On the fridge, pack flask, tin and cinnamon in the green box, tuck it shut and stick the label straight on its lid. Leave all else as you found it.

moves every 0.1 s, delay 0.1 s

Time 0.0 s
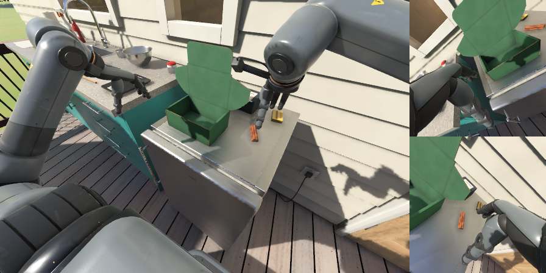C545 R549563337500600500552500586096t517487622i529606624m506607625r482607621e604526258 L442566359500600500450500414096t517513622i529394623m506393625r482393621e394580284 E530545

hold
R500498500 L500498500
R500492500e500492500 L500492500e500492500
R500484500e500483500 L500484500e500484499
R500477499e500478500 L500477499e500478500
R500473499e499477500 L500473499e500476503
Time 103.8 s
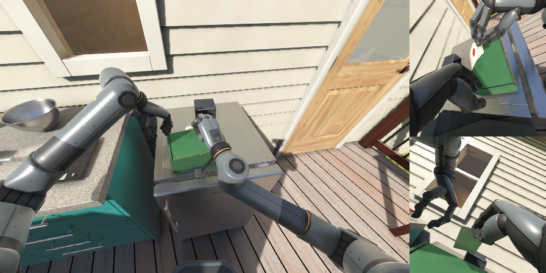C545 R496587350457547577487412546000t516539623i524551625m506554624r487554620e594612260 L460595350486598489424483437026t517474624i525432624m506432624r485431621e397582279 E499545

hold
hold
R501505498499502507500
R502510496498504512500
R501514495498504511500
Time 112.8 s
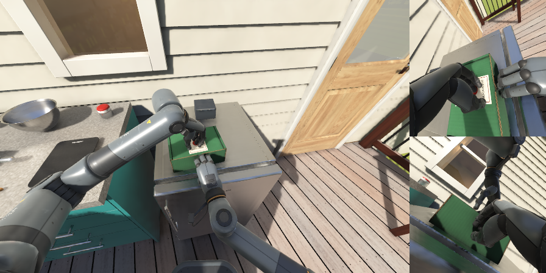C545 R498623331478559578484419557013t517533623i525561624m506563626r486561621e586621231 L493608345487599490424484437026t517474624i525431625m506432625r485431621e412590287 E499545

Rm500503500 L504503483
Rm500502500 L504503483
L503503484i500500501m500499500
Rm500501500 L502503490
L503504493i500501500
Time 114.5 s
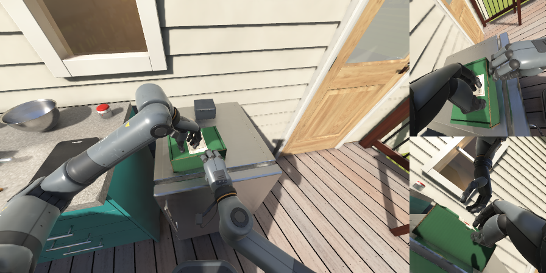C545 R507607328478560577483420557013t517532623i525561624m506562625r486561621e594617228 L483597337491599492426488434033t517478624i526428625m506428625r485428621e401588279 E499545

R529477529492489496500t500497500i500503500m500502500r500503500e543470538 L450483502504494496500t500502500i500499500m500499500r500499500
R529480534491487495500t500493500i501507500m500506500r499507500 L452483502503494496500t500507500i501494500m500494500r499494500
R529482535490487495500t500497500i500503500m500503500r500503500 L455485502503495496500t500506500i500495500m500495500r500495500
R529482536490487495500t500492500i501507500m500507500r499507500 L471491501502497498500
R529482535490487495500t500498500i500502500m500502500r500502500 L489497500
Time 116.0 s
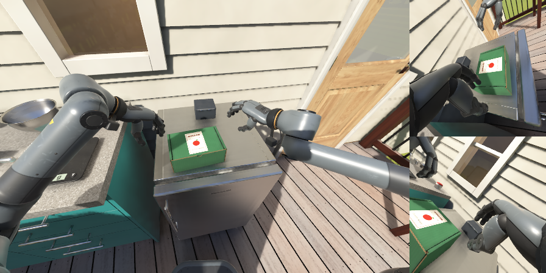C545 R535588358464582544448443564050t517514623i527580624m506580625r484580621e627559258 L457588338500600499434499425050t517487624i527420625m506420625r484420621e390587264 E499545

hold
R500500500
hold
hold
hold
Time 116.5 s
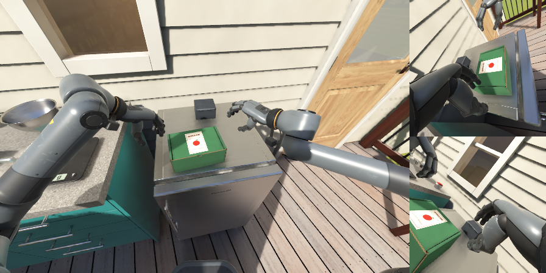C545 R535588358464582544448443564050t517514623i527580624m506580625r484580621e627559258 L457588338500600499434499425050t517487624i527420625m506420625r484420621e390587264 E499545

hold
hold
hold
hold
hold
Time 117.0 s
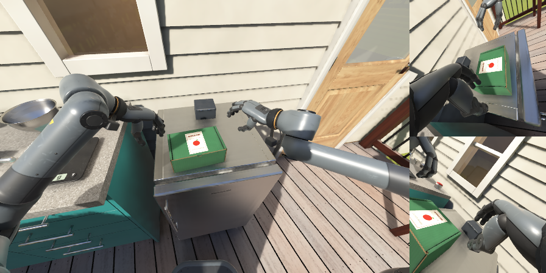C545 R535588358464582544448443564050t517514623i527580624m506580625r484580621e627559258 L457588338500600499434499425050t517487624i527420625m506420625r484420621e390587264 E499545

done
